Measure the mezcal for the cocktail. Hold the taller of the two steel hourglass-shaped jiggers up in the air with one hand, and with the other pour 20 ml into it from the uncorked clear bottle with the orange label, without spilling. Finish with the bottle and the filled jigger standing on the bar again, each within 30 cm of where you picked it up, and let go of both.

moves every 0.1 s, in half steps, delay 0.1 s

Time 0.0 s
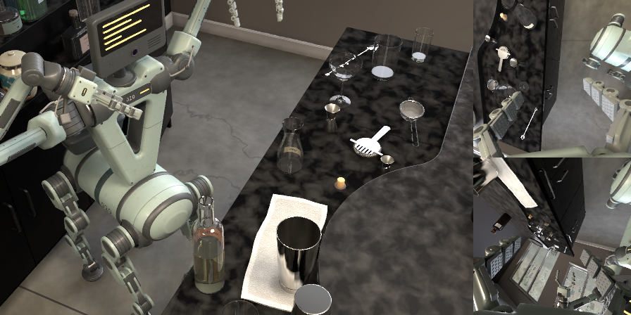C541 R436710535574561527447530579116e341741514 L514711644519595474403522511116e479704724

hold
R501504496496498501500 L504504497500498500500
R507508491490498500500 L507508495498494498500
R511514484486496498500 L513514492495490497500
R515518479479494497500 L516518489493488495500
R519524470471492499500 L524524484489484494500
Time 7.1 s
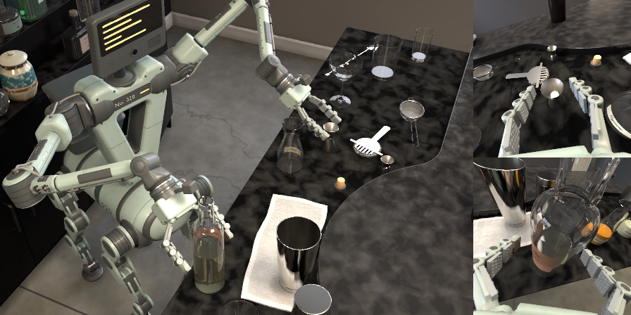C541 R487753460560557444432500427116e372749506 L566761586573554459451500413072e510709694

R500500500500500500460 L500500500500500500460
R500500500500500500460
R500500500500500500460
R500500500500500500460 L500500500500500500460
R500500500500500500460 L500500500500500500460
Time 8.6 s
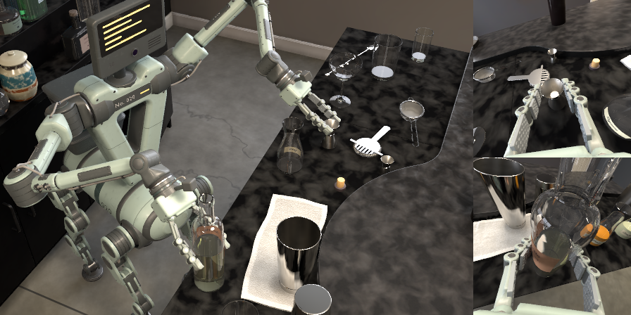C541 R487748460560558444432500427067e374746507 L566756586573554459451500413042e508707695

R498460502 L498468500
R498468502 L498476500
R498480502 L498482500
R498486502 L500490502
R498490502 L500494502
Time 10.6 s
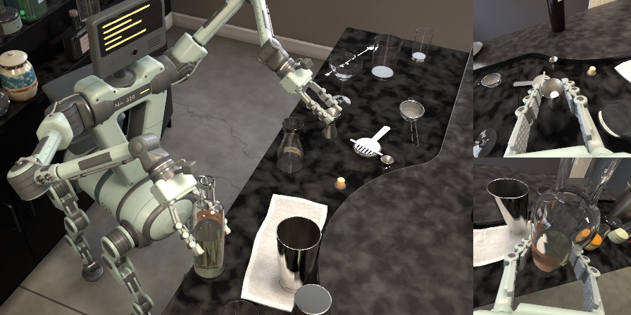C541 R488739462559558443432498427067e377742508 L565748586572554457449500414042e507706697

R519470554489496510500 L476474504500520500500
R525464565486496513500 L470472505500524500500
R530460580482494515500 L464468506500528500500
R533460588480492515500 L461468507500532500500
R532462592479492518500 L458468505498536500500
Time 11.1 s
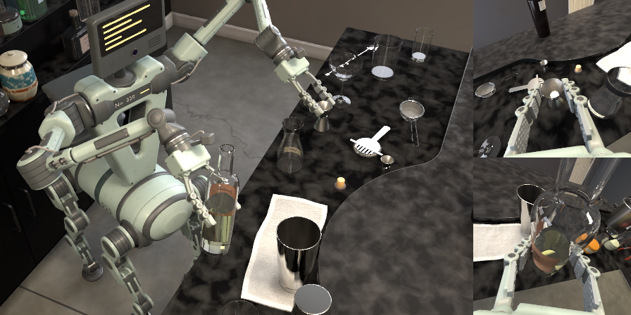C541 R494732477555557439436482425067e384735511 L558742587563555445434500425042e506711705

R532464594479492520500 L460472505498536500500
R530468596477490520500 L459472507500534500500
R528474597477490520500 L459474507500534500500
R524480597475492522500 L458478505500536500500
R522488598475492522500 L458482505500536500500
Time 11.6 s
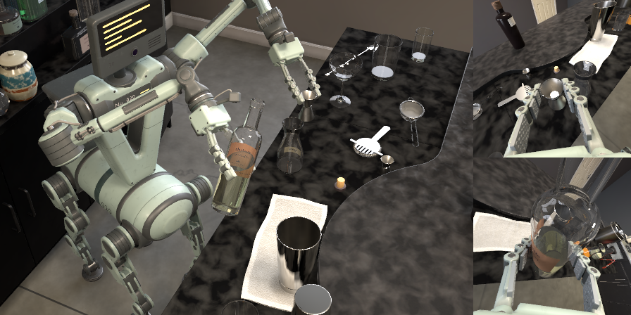C541 R503724502550553432448456427067e397724519 L547734588541554427413500451042e508721715

R518498596475490522500 L463484506500532498500
R513506591475490522500 L464486506500528498500
R509514588475490522500 L470488503500524500500
R506522586473490523500e525458551 L476492504500520500500
R503522579475490522500e518450558 L484494503500514500500
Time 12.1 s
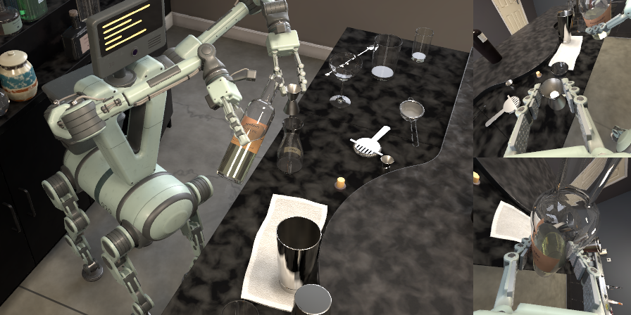C541 R508726530545546423469427439067e411712534 L536730590517554418402500480042e511728718

R504516570477492522500e517450564 L490496502500508500500
R504512560479494520500e517454566
R507510552479496518500e517460564
R507506543480496515500e519472556 L498498502
R508502535480498513500e517476554
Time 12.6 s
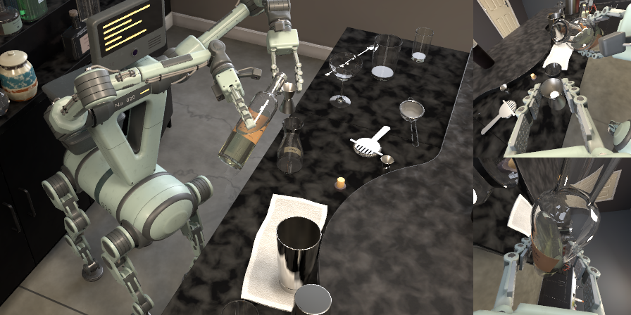C541 R510731546542537417486413453067e415702548 L535729590513555417401500485042e511729717

R507498527482498513500e513476555
R508496521484498513500e512484545
R504494513487500508500
R503494508491500506500
R501496504494500503500
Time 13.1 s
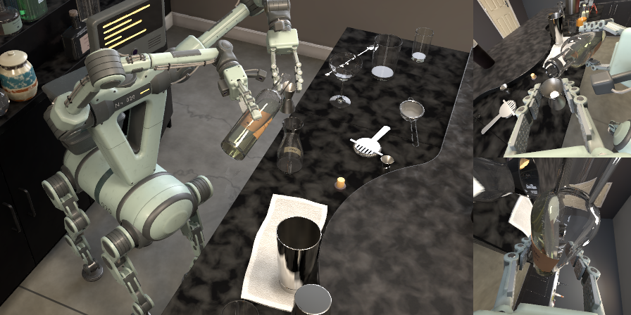C541 R512732553539528412497405468067e419698560 L535729590513555417401500485042e511729718

hold
R498496502
R500496502498500500500
hold
hold
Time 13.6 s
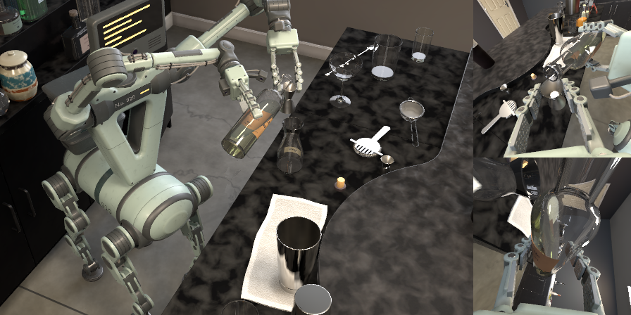C541 R512732553539527412498405470067e419698561 L535729590513555417401500485042e511729718

hold
hold
R498494500498500500500
R496492501496500503500
R496490499492500503500
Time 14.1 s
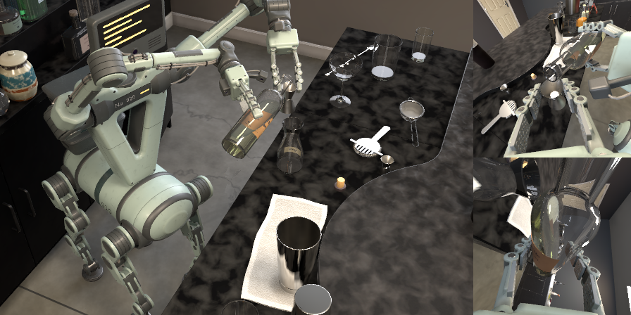C541 R512732553539527412498404470067e419698561 L535729590513555417401500485042e511729718

R498490498493500505500
R498490498493500505500
R498488498493500505500
R496488501492500503500e496490513
R496488501492500503500e495486517
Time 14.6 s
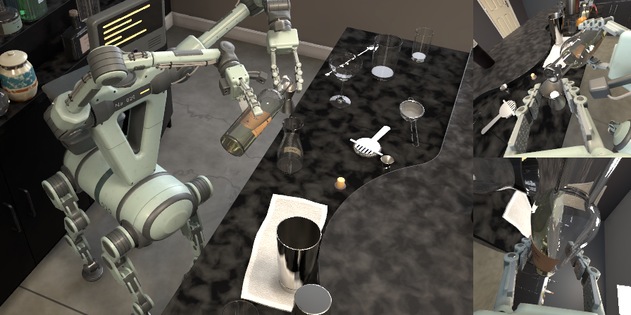C541 R512730552537523410503403476067e419696563 L535729590513555417401500485042e511729718

R498490500492500503500e493486519
R498490500494500503500e493488519
R498490500496500503500e494492513
R498492502e497496507
R498492502496500501500
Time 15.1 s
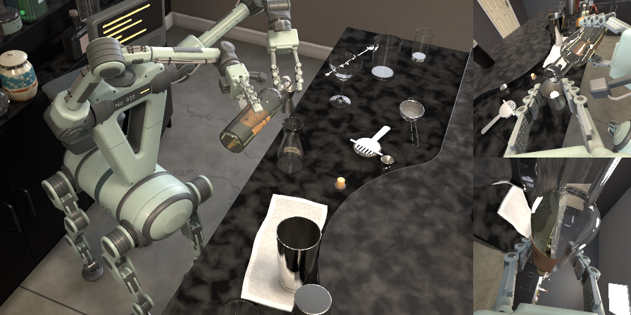C541 R512728552537520409506402481067e418694567 L535729590513555417401500485042e511729718

R500492500
R500492500496500503500
R498492500
R498492500496500501500
R498492500496500501500
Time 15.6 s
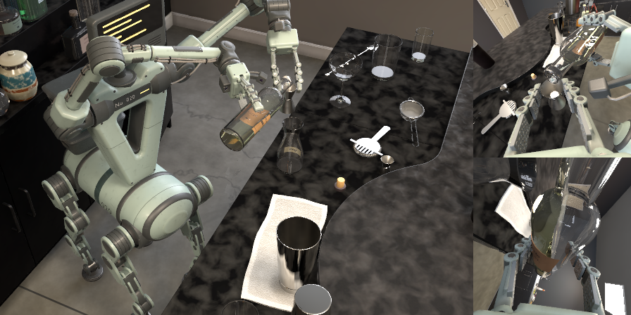C541 R512727552537518409507402483067e418694568 L535729590513555417401500485042e511729718

R498492502
R498492502498500502500
R498492502
R498494500498500500500
R500494500
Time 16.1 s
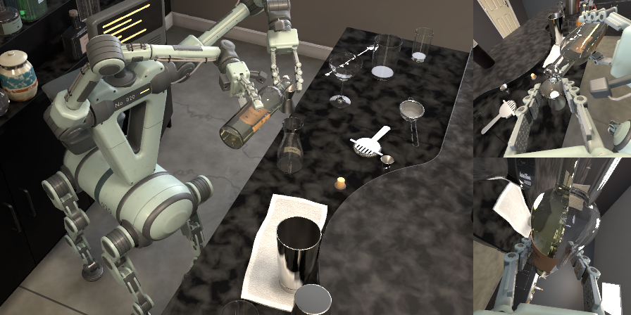C541 R512726552537517409508402485067e417693568 L535729590513555417401500485042e511729718

R500494500498500500500
hold
R498496502498500500500
hold
hold
